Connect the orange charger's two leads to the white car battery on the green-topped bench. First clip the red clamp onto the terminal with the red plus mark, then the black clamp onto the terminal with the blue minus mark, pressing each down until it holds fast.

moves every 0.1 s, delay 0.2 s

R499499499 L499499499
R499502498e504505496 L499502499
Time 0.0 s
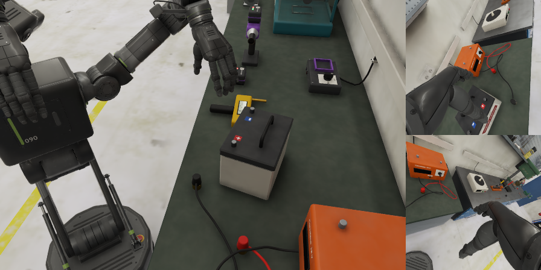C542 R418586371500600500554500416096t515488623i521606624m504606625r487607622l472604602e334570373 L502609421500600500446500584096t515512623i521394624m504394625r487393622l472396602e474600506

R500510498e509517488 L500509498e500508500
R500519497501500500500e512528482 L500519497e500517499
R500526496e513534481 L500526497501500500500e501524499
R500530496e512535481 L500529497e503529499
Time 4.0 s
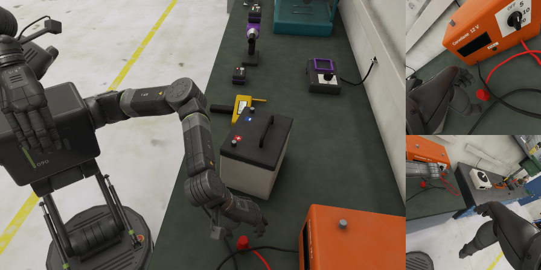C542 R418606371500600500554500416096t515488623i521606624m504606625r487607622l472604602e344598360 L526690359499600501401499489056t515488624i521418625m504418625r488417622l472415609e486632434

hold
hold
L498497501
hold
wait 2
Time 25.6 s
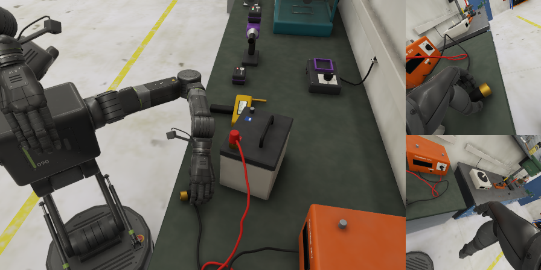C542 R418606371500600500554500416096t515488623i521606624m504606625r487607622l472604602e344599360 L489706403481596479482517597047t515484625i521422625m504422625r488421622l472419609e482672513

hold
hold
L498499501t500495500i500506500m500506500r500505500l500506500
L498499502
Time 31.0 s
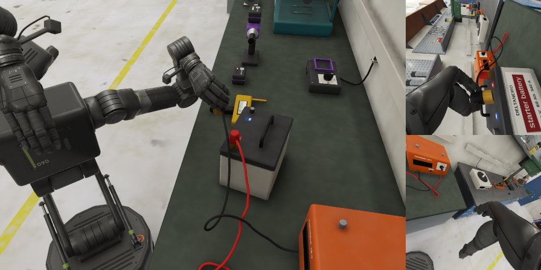C542 R418606371500600500554500416096t515488623i521606624m504606625r487607622l472604602e344599360 L513646447575563480505525597023t508486624i527450625m505446629r488453622l472451609e476686517

L537498518500499482500
L535506516500499484500
L530513513500500487500
L519515508500500492500
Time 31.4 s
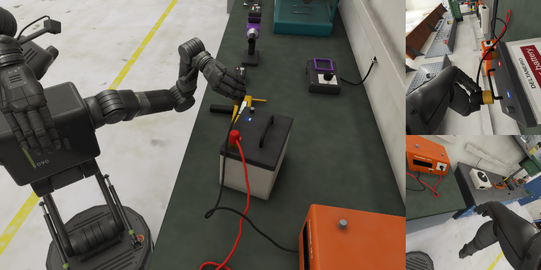C542 R418606371500600500554500416096t515488623i521606624m504606625r487607622l472604602e344598360 L528643455588543481510522597023t508486624i527451625m505445629r488453622l472451609e472693517

L510512504500499496500
L503506500500499498500
L500502499
hold
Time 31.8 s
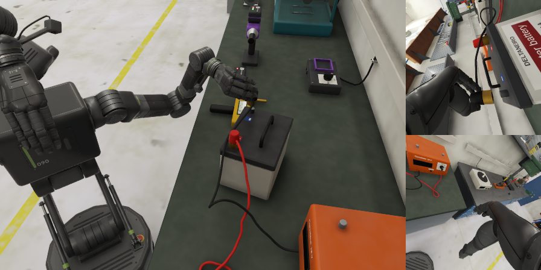C542 R418606371500600500554500416096t515488623i521606624m504606625r487607622l472604602e344598360 L537648459593532481513521597023t508486624i527451625m505445629r488453622l472451609e468700517

hold
hold
L500501499496500497500e492509502
L500503500492500494500
L500505501489499492500
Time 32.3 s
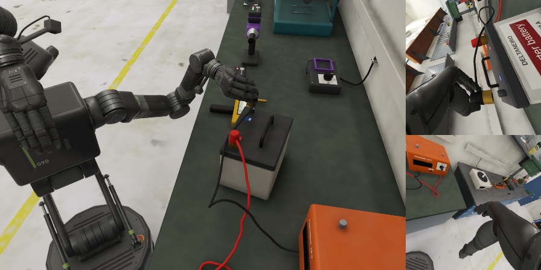C542 R418606371500600500554500416096t515488623i521606624m504606625r487607622l472604602e344598360 L537649459593532481513521597023t508486624i527451625m505445629r488453622l472451609e467701517

L499504500489499492500
hold
L500500499497500498500
hold
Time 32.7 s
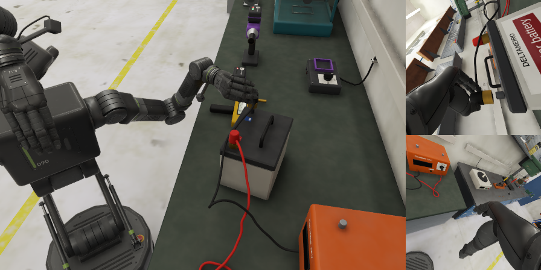C542 R418606371500600500554500416096t515488623i521606624m504606625r487607622l472604602e344599360 L537651459595520478515532594023t508486624i527451625m505445629r488453622l472451609e462710515

hold
hold
L499499500
L499500500501500501500
L499502500502500502500
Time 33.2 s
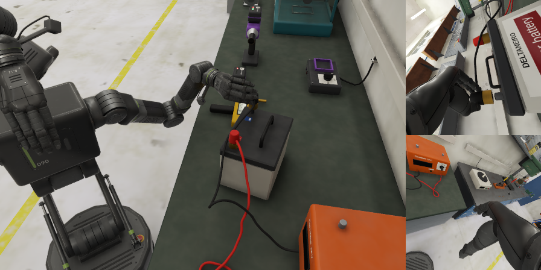C542 R418606371500600500554500416096t515488623i521606624m504606625r487607622l472604602e344599360 L537651459596518477516534593023t508486624i527451625m505445629r488453622l472451609e461712515

L500502499502499502500
L500503499501499502500
L500503499
L500504499
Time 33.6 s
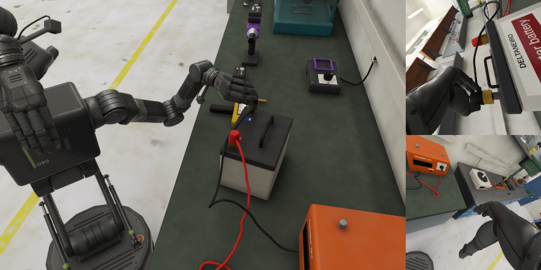C542 R418606371500600500554500416096t515488623i521606624m504606625r487607622l472604602e344599360 L537652460595521478515532593023t508486624i527451625m505445629r488453622l472451609e461711515

L499504499
L499504499
L499505499
L500504499
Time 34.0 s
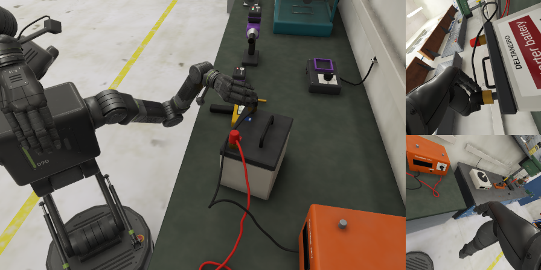C542 R418606371500600500554500416096t515488623i521606624m504606625r487607622l472604602e344599360 L537654460595522478515533593023t508486624i527451625m505445629r488453622l472451609e460712515

hold
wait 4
L499498498
hold
L500499498
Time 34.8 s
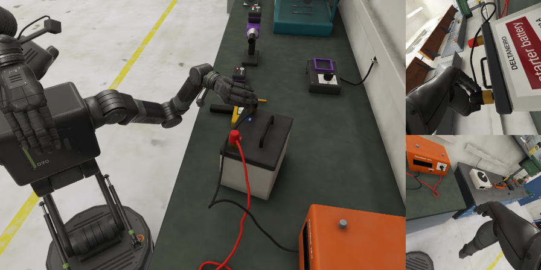C542 R418606371500600500554500416096t515488623i521606624m504606625r487607622l472604602e344599360 L537656460595522478515533593023t508486624i527451625m505446629r488453622l472451609e459713515

hold
hold
hold
L499500499
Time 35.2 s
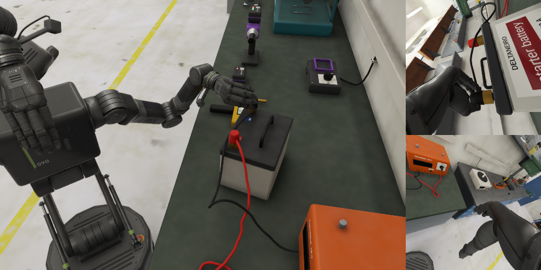C542 R418606371500600500554500416096t515488623i521606624m504606625r487607622l472604602e344599360 L537656459595522478515533593023t508486624i527451625m505446629r488453622l472451609e459713515

L499502499
L499504499
L499505499
L499506499
L500508499
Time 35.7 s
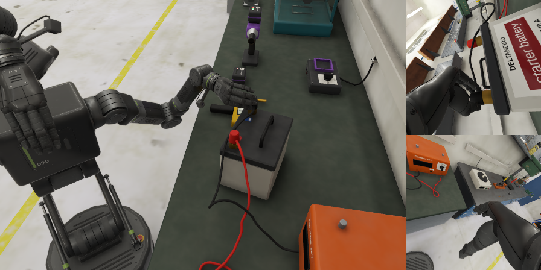C542 R418606371500600500554500416096t515488623i521606624m504606625r487607622l472604602e344599360 L537657459595521478515533593023t507486624i527451625m505445629r488453622l472451609e458714515

L500509499
L501511499500500501500
L501512499
hold
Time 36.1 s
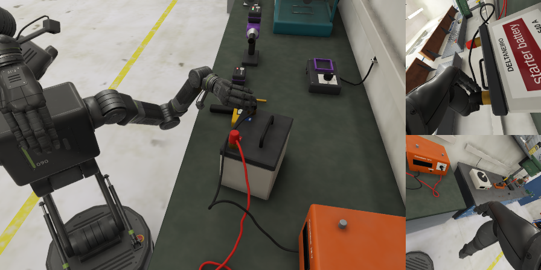C542 R417606371500600500554500416096t515488623i521606624m504606625r487607622l472604602e345599360 L537658459595520478515533593022t505485624i527451625m505445629r488453622l472451609e457715514

L502499499501500502500
hold
hold
L500501498500499500500t510463492
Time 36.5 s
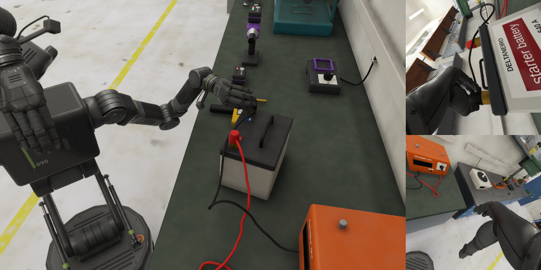C542 R417606371500600500554500416096t515488623i521606624m504606625r487607622l472604602e345599360 L537657459595520477515533593022t506485624i527451625m505445629r488453622l472451609e457715514

hold
hold
L500499499501500501500
L500497499
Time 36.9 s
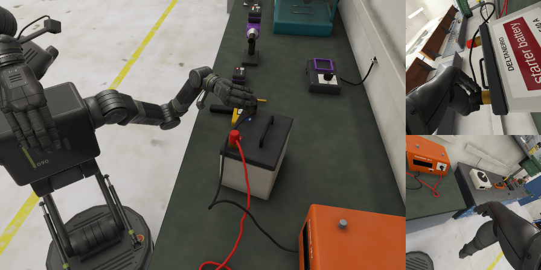C542 R418606371500600500554500416096t515488623i521606624m504606625r487607622l472604602e345599360 L537657459595520478515533593022t506485624i527451625m505445629r488453622l472451609e457715514

Lt509463491i492514494
hold
hold
L500497499
hold
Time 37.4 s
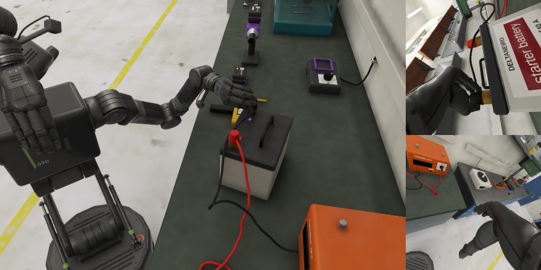C542 R418606371500600500554500416096t515488623i521606624m504606625r487607622l472604602e344599360 L537657459595521478514533593022t507485625i527451625m505445629r488453622l472451609e458714515

Lt507462491m500515493
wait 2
L500497499500500500500t503480498i494508497m500508497
Lt501500500i500499500m501500500
Lt501501500i501499500m501499500r500499500l500499500
Lt501501500i502498501m501498500r500498500l500498500
Lt500501500i502497501m500498500r500497500l500497500
Lt501500499i501496501m500497499r500496500l500496500
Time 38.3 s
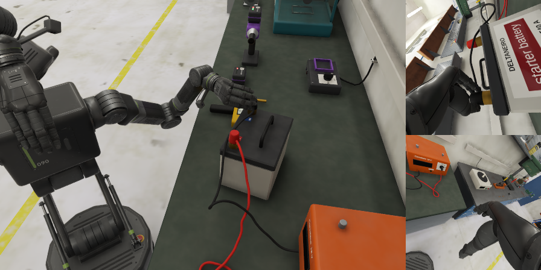C542 R418606371500600500554500416096t515488623i521606624m504606625r487607622l472604602e344599360 L537657459595522478514533593026t506488625i527450625m505444629r488452622l472451609e458714515

Lt504498499i500486500m500489499r500488500l500486500
Lt506500500i495475498m500487498r500484500l500482500
Lt506504500i492469495m499484497r500481500l500483501
Lt504509500i492466495m499485497r500483500l500482501
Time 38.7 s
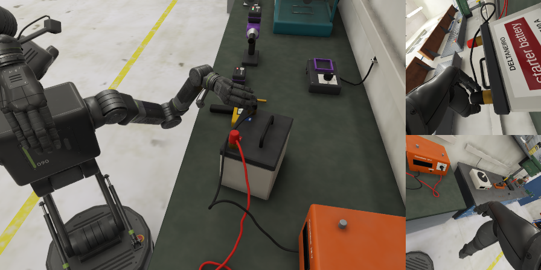C542 R418606371500600500554500416096t515488623i521606624m504606625r487607622l472604602e344599360 L537657460595522478514533593030t508488624i527447626m505440628r488447622l472444609e458714515

Lt502512500i490469495m500486498r500481500l500480500
L499498499i491476496m501487498l501484499
Lt501504500i492482497m502492499r500488500
L501499500t501499500i493487499m503499500l501497499
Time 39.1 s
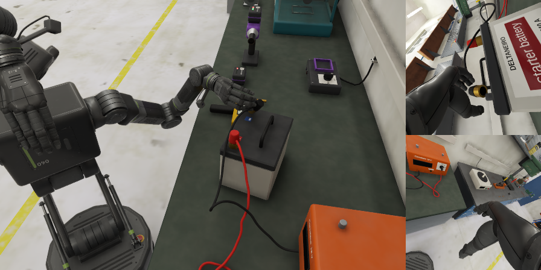C542 R417606371500600500554500416096t515488623i521606624m504606625r487607622l472604602e344599360 L537657459595522478514533593066t514496624i520415621m503414625r488423622l472418610e458714515

L500499499t501496500i494491500m505504501
Lt500496500i496494501m505508501
Lt500496500i497497501m506511501
L499498499i498499501m506513500
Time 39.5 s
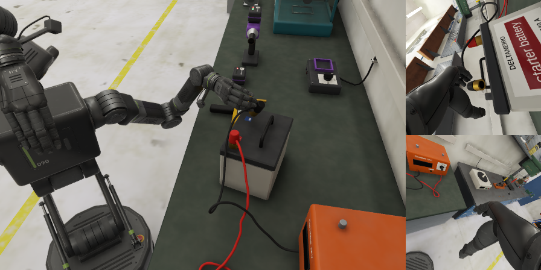C542 R418606371500600500554500416096t515488623i521606624m504606625r487607622l472604602e344599360 L538657460595522478514533593082t515499624i518402621m501401624r488412622l473410609e458713515

Li498499501m506514500
Li498499501m506514499
Li498499501m505513498
Li498498501m505513498
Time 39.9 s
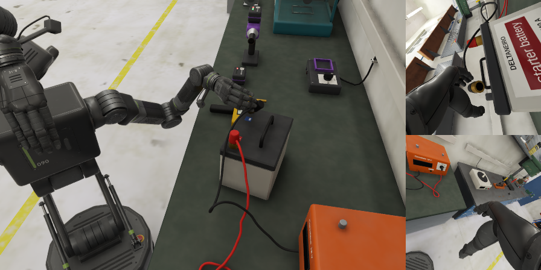C542 R418606371500600500554500416096t515488623i521606624m504606625r487607622l472604602e344599360 L538656459595522478514533593074t515495624i519406624m502406626r488411622l473409609e458713515

Li498498500
Lm504512497
hold
Lm504511496
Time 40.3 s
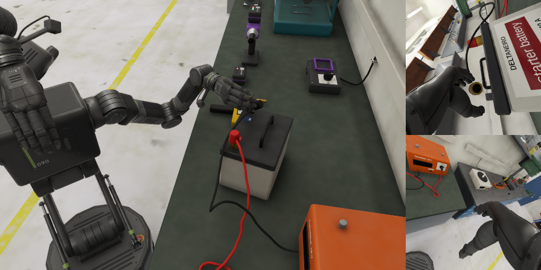C542 R418606371500600500554500416096t515488623i521606624m504606625r487607622l472604602e344599360 L537656459595522478515533593069t515495624i521411626m504410627r488411622l473409609e458713515

hold
hold
hold
Lt500497500i498498499m502506499r500502500l500502500
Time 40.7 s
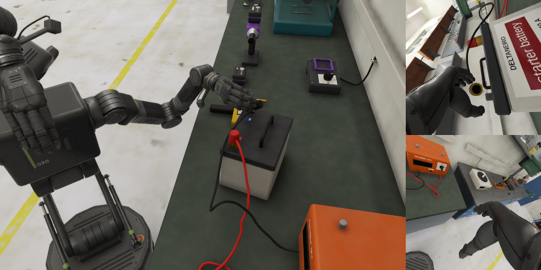C542 R418606371500600500554500416096t515488623i521606624m504606625r487607622l472604602e344599360 L537656459595522478515533593067t515495624i521412626m505412625r488411622l473409609e458713515

L500498498t500494500i499503499m500501500r500504500l500505500
Li499504500m499500501r500504500l500504500
L499498498t500495500i499506500r500504500l499500499
Lt500495500m500498501r500505500l499497498
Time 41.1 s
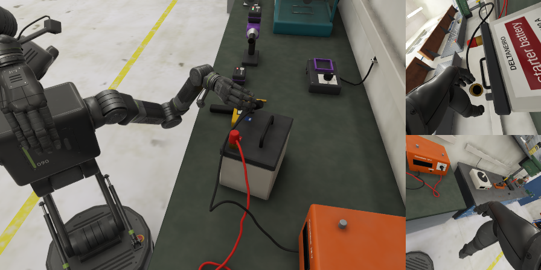C542 R418606371500600500554500416096t515488623i521606624m504606625r487607622l472604602e344599360 L538656459595522478515533593063t515492624i522414625m505414624r488413622l473414610e459713515

L499498498r500505500l499497498
Lt500496500i499505500r500505500l499492498
L499498497t500496500i499505500r500505500
Li499505500m500499500r500505500
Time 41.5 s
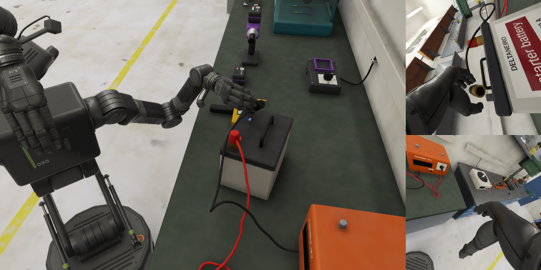C542 R418606371500600500554500416096t515488623i521606624m504606625r487607622l472604602e344599360 L538656459595522478514533593055t515486624i522417625m504414625r488419622l474417611e459713515

Lt500497500i499505500r500505500
L499499498t500497500i500505500r500506500
Lt500497500i500505500r500506500
L499498498t500497500i500505500r500506500
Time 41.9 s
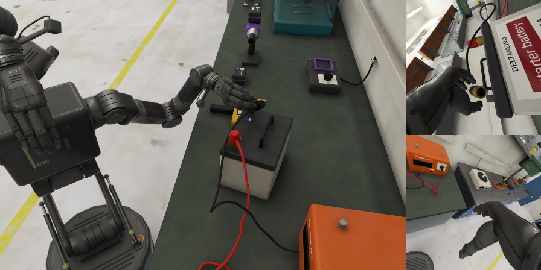C542 R418606371500600500554500416096t515488623i521606624m504606625r487607622l472604602e344599360 L537656458595522478514533593050t515482624i521422625m504413625r488425622l473410609e459713515

Lt500497500i499506500r500506500
Li499506500r500506500
Lt500497500i500506500r500506500
Li500507500r500506500
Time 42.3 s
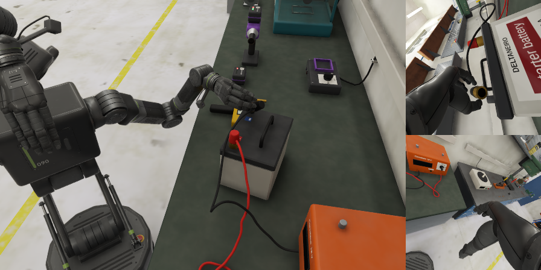C542 R418606371500600500554500416096t515488623i521606624m504606625r487607622l472604602e344599360 L537656458595522478515533593044t515479624i521427626m504413625r488433622l472410609e459713515

Lt500497500i500507499r500506500
Lt500501500i499503499r499500500
Lt500494499i499506499m500503500r500489499
Lt501487497i499509498m500505500
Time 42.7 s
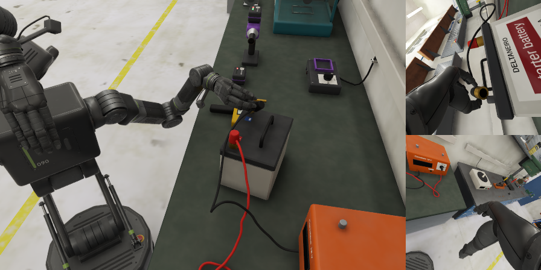C542 R418606371500600500554500416096t515488623i521606624m504606625r487607622l472604602e344599360 L537656458595522478515533593040t515478624i521432626m504413625r488440622l472410609e459713515

Lt501482496i500511497m500506500r500492500l500501500
Lt502483496i500512497r500499500
Lt502484496m500503499
Li499514496m500503499r500502500l500502500
